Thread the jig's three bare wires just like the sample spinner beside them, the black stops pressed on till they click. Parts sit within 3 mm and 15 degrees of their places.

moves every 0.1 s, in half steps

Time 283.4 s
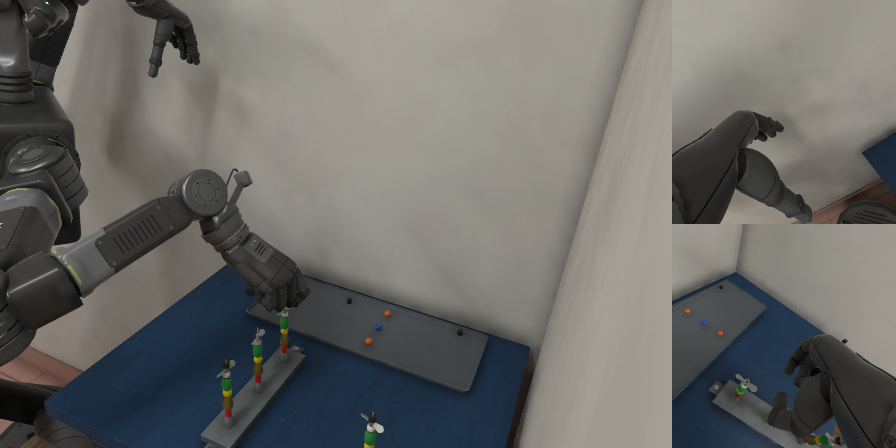C527 R486633433505598517594500467013t517527607i518567608m506543574r491540566l478539559e405604380 L427559521495599509455506411096t515512623i521394624m504394625r487393622l472396602e368524555

R555512601499476498500e597472526
R551532596499478498500e583476528
R550550592502480499500
R549558588502480499500
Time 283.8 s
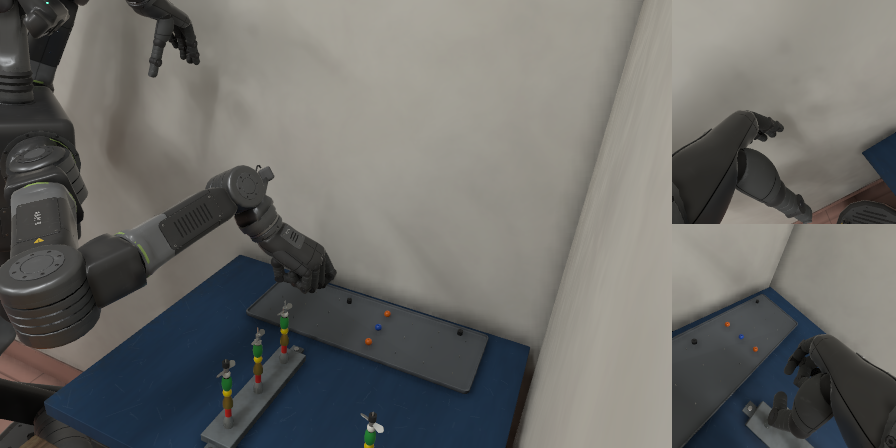C527 R495637450503599517598500480013t517527607i518567608m506543574r491540566l479539559e424599386 L427559521495599509455506411096t515512623i521394624m504394625r487393622l472396602e368524555

R548560584499480498500
R548562586499480498500
R548562586500480500500
R548562586500480500500
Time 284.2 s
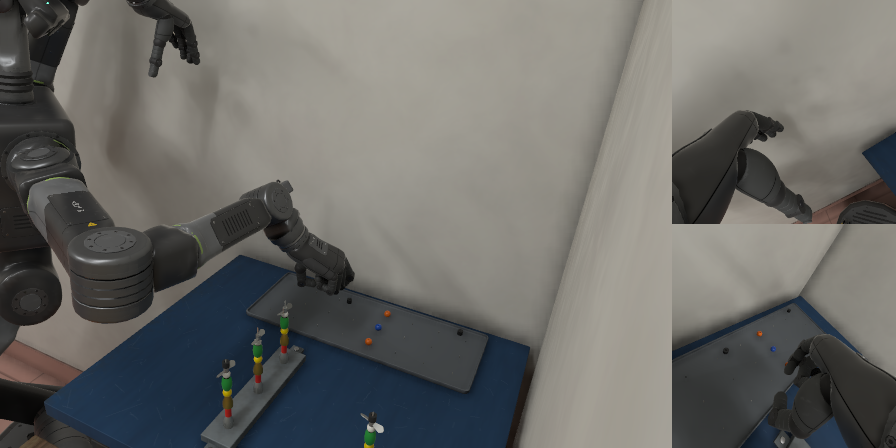C527 R506651469500599517600501495013t517527607i518567608m506543574r491540566l479539559e439597395 L428559521495599509455506411096t515512623i521394624m504394625r487393622l472396602e368524555

R546562586501480498500e571496565
R548562584501482498500
R544556579501482498500
R539552570499484498500
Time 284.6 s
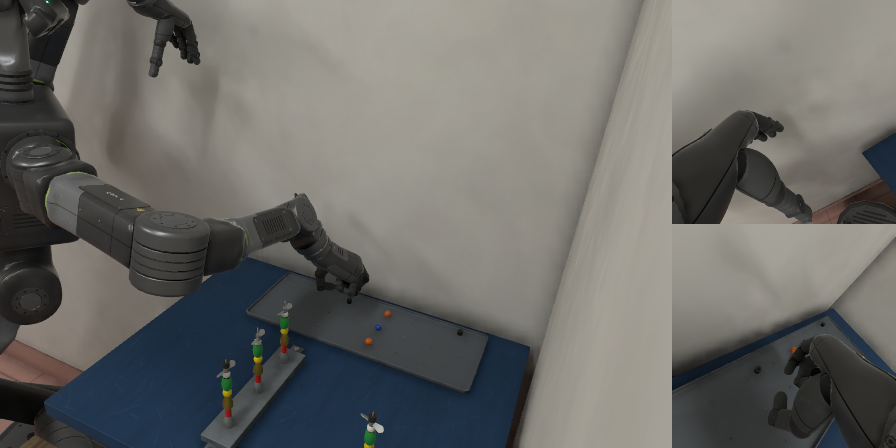C527 R514662483498598517600501507013t517527607i518567608m507543574r491540566l479539559e452597409 L428559521495599509455506411096t515512623i521394624m504394625r487393622l472396602e368524555

R530542552499488498500
R518536534499492498500
R509524518
hold
